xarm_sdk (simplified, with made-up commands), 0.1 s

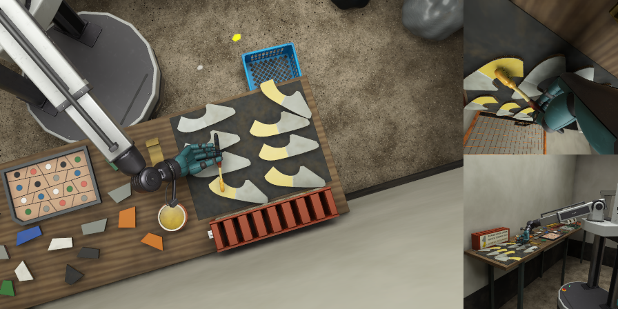R 723 -105 862, 78 63 0, -22 27 -94, 5, tips 14 36 122, 21 56 121, 5 56 123, -13 55 120, -27 53 107. Base. Camera 810 -177 2144, -4 8 -100, 90 44 0
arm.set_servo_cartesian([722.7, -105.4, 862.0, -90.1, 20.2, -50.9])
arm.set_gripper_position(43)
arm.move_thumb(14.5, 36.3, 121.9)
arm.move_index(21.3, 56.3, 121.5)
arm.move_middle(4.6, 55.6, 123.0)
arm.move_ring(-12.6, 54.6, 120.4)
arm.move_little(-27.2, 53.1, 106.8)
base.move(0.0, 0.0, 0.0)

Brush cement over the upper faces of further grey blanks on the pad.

arm.set_servo_cartesian([765.6, -105.3, 861.1, -90.1, 20.3, -50.8])
arm.set_gripper_position(0)
arm.move_thumb(15.0, 53.4, 114.9)
arm.move_index(20.9, 51.1, 120.0)
arm.move_middle(4.8, 51.7, 121.5)
arm.move_ring(-11.7, 48.4, 118.1)
arm.move_little(-28.0, 53.6, 106.9)
